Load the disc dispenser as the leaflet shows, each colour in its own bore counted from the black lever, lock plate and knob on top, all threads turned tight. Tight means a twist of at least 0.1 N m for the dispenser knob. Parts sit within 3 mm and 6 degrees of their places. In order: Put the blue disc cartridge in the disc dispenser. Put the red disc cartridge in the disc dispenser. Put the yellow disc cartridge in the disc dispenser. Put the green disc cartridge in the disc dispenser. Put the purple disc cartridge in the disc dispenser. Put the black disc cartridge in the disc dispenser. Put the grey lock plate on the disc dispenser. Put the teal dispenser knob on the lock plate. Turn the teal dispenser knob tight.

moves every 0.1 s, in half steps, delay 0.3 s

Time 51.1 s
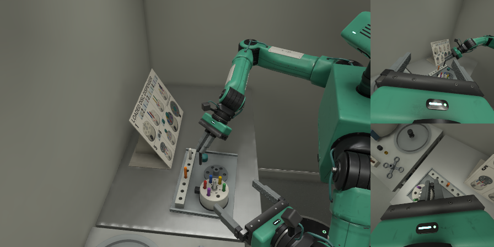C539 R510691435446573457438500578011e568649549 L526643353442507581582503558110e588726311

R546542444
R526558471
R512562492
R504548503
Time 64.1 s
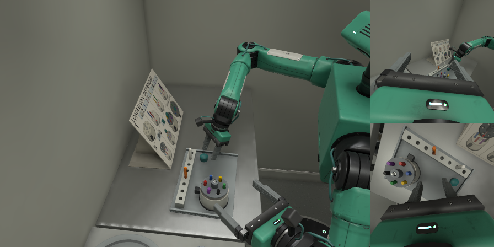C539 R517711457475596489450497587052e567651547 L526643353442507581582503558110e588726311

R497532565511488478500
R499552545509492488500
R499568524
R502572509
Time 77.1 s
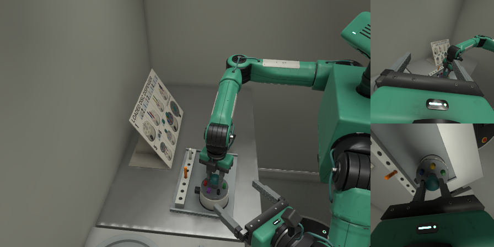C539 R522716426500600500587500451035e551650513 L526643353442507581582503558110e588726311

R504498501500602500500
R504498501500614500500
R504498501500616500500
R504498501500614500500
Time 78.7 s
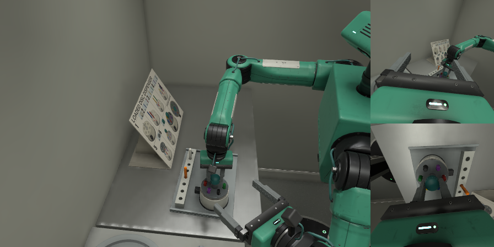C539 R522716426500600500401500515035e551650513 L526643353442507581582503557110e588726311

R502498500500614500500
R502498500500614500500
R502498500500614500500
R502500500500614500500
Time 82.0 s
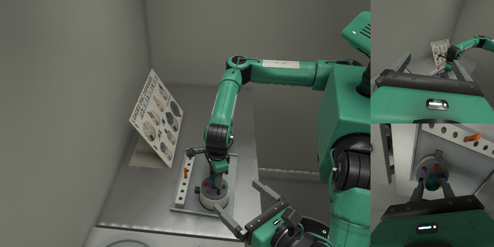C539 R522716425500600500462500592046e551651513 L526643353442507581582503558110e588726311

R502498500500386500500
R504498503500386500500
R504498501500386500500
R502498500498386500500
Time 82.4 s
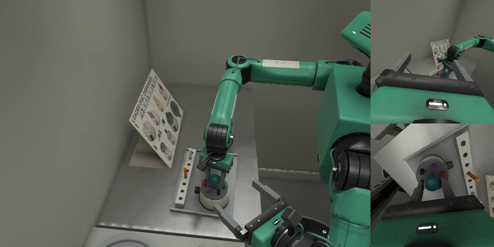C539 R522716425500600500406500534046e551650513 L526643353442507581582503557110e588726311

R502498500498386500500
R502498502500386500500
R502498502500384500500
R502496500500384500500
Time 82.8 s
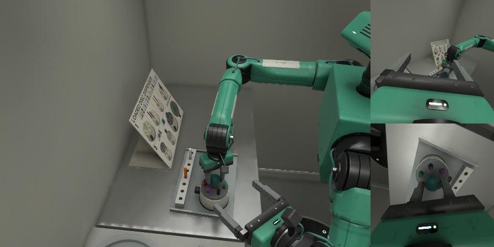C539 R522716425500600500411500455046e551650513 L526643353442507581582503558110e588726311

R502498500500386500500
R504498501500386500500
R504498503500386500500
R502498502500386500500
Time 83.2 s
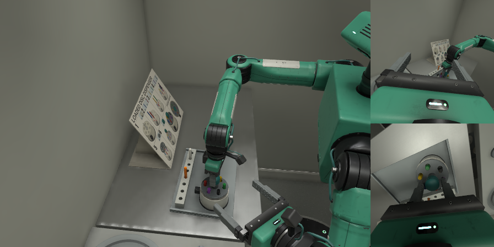C539 R522716425500600500473500404046e551650513 L526643353442507581582503558110e588726311

R502498500500386500500
R502498500500386500500
R504498501500412500500
R504498503500454500500
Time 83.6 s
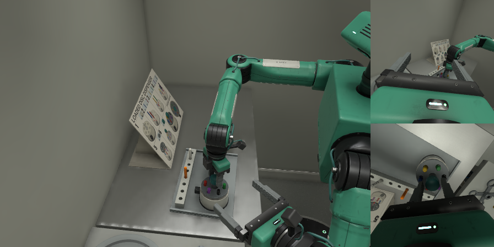C539 R522716426500600500552500415046e551649513 L526643353442507581582503558110e588726311

hold
hold
R502498500500500500485
hold
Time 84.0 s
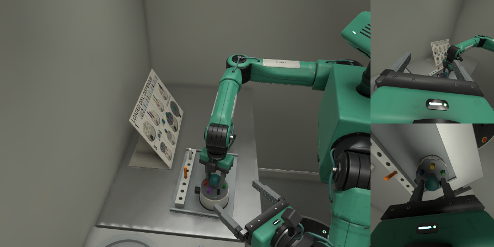C539 R522716426500600500587500451046e551649513 L526643353442507581582503558110e588726311

hold
hold
R502498500500526500496
R502498500500570500500
R502498500500602502500
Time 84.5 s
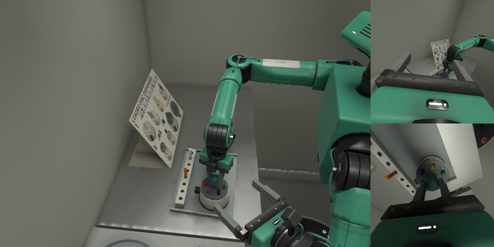C539 R522716426500600500587500451035e551649513 L526643353442507581582503557110e588726311

R502498500500612502500
R502498500500614500500
R502498500500614500500e500494500
R502498500500614502500
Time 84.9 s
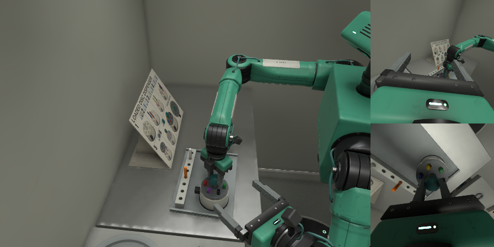C539 R522716426500600500560500420035e551649513 L526643353442507581582503557110e588726311

R502498502500614502500
R502498502500614500500
R502498502500616500500
R502498502500616500500
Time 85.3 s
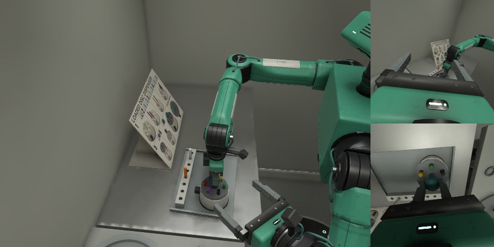C539 R522716425500600500482500402035e551649513 L526643353442507581582503558110e588726311

R502498502500616500500
R502498502502614500500
R502498502502614500500
R504498503500614500500
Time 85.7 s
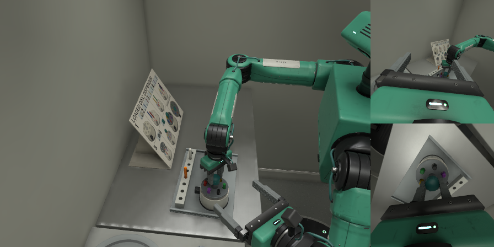C539 R522716425500600500416500446035e551649513 L526643353442507581582503558110e588726311

R504498503500616500500
R504498503500614500500
R504498503500614500500
R504498503500614500500
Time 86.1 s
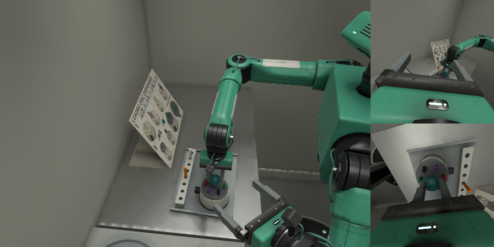C539 R522716425500600500403500525035e551650513 L526643353442507581582503558110e588726311

R504500501500616500500
R504500501500616500500
R504500501500614500500
R504500501500614500500
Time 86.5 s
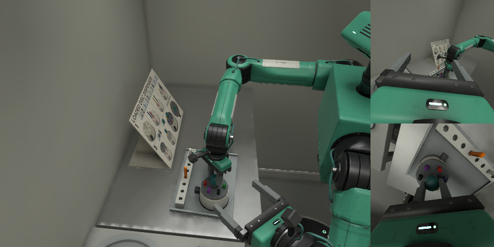C539 R522716425499600500452500588035e551650513 L526643353442507581582503558110e588726311

R504500501500614500500
R504500501500614500500
R504500501500614500500
R504500501500614500500
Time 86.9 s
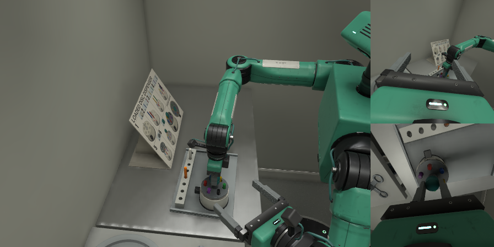C539 R522716426500600500533500595035e551651513 L526643353442507582582503557110e588726311

R504500501500614500500
R504500501500590500500
R502500500500546500500
hold
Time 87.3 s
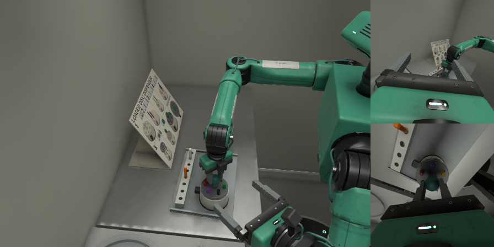C539 R522716426500600500592500540035e551652513 L526643353442507582582503557110e588726311

hold
hold
R502500500500500500511
hold
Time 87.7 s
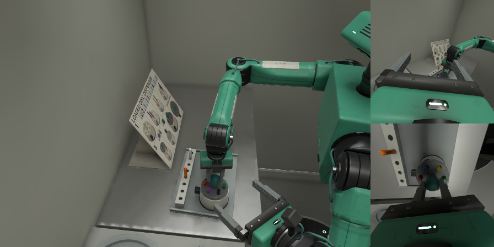C539 R522716426500600500600500501035e551652513 L526643353442507581582503557110e588726311

hold
hold
R504498503500476500500
R504498503500432500500
R502498500498398500500
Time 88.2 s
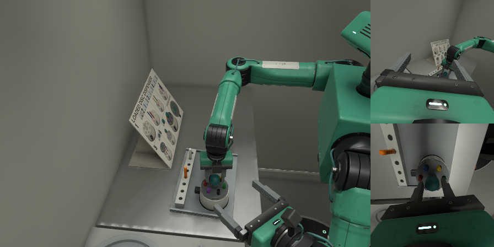C539 R522716425500600500600500500046e551652513 L526643353442507581582503558110e588726311

R502498500498386500500
R502498500500386502500
R504498503500386502500
R504498501500386500500
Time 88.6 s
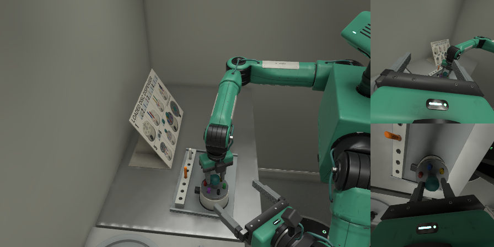C539 R522716426500600500591500541046e551652513 L526643353442507581582503558110e588726311

R502498500500386500500
R502498500500386500500
R502498502498386500500
R504498501498386500500
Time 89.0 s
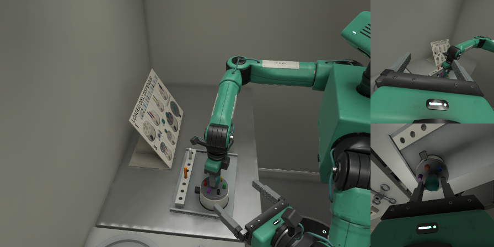C539 R522716426500600500532500595046e551651513 L526643353442507581582503557110e588726311

R504498501500384500500
R502498500500386500500
R502498500500386500500
R502498502498386500500
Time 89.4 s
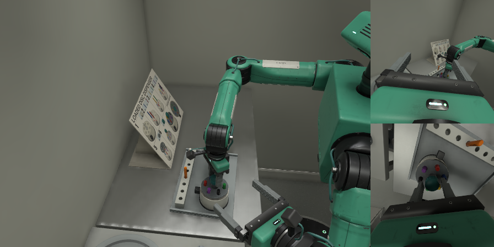C539 R522716426500600500453500588046e551651513 L526643353442507581582503558110e588726311

R502496502498386500500
R502496502500386500500
R502498500500386502500
R504498501500386500500
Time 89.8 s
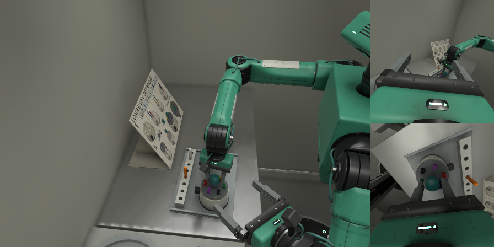C539 R522716425500600500403500525046e551650513 L526643353442507581582503558110e588726311

R504498501500386500500
R502498500500386500500
R502498500498386500500
R502498502500386500500
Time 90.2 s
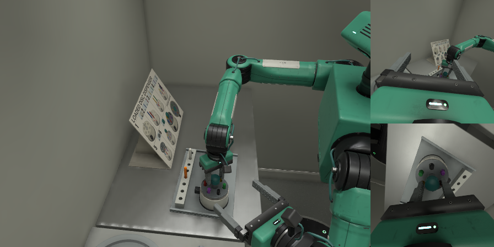C539 R522716426500600500416500446046e551650513 L526643353442507581582503558110e588726311

R502498502500386500500
R502498500500386500500
R504498501500386500500
R504498501500386500500
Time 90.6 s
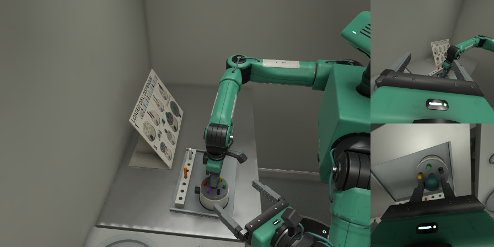C539 R522716426500600500482500402046e551650513 L526643353442507581582503558110e588726311

R502498502500386500500
R502498502500410500500
R502498502500452500500
hold
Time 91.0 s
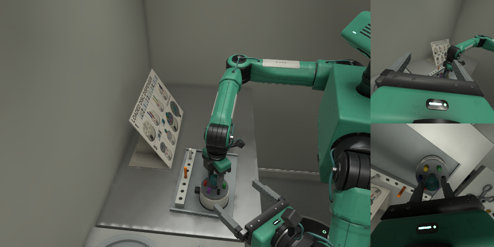C539 R522716425500600500560500420046e551649513 L526643353442507581582503558110e588726311

hold
R504498501500502500485
hold
hold
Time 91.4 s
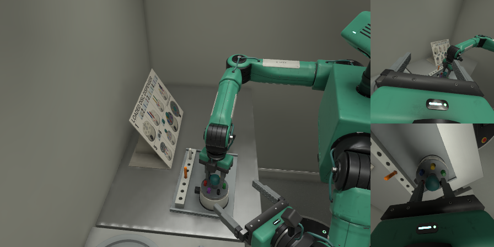C539 R522716426500600500587500451046e551649513 L526643353442507581582503558110e588726311

hold
R502498500500524502500
R502498500500568502500
R502498500500602500500
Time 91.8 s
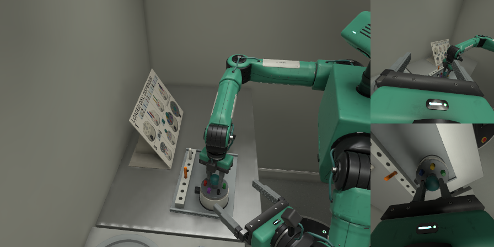C539 R522716426500600500587500450035e551649513 L526643353442507581582503558110e588726311

R502498500500612500500
R502498500500614500500e500496500
R502498500500614500500
R502498500500614500500
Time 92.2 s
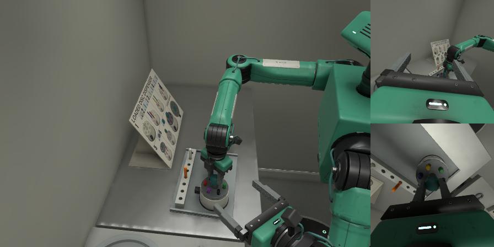C539 R522716426500600500559500419035e551650513 L526643353442507582582503557110e588726311

R502498502500614500500
R502498502502614500500
R502498502502616500500
R502498502502616500500
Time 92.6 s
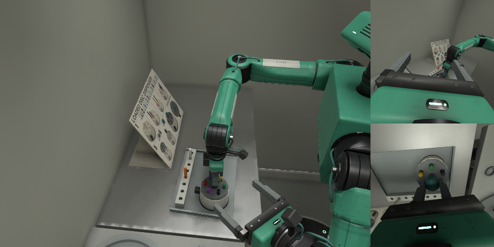C539 R522716426500600500482500402035e551649513 L526643353442507581582503557110e588726311

R502498502500614500500
R502498502500614500500
R502498502500614500500
R504498503500614500500
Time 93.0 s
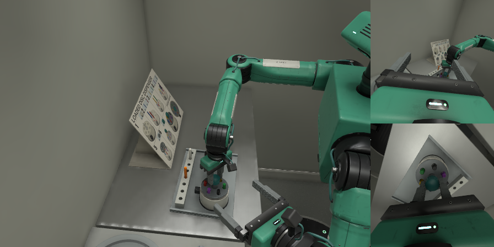C539 R522716425500600500415500447035e551649513 L526643353442507581582503558110e588726311

R504498503500614500500
R504498503500616500500
R504498501500616500500
R504498501500614500500
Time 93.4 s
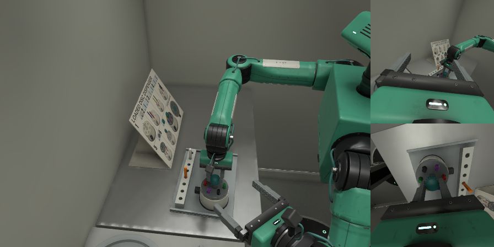C539 R522716425500600500403500525035e551650513 L526643353442507581582503558110e588726311

R504500501500614498500
R504500501500614498500
R504500501500614500500
R504500501500614500500
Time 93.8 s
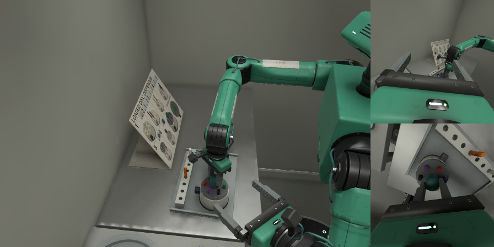C539 R522716426499600500453500588035e551651514 L526643353442507581582503558110e588726311

R504500501500616500500
R504500501500616500500e499500496
R504500501500614500500
R504500501500614500500
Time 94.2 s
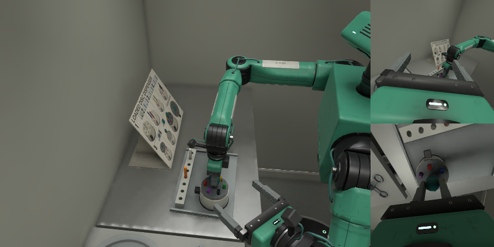C539 R522716426500600500532500595035e551651514 L526643353442507582582503557110e588726311

R504500501500614500500
R504500501500590500500
R504500501500546500500
hold
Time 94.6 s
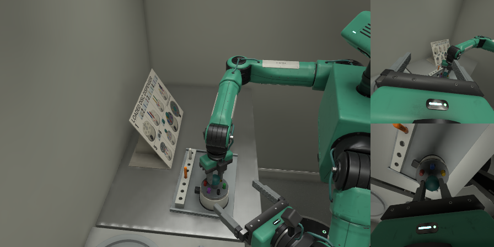C539 R522716426500600500592500540035e551651514 L526643353442507582582503557110e588726311

hold
R502500500500500500511
hold
hold
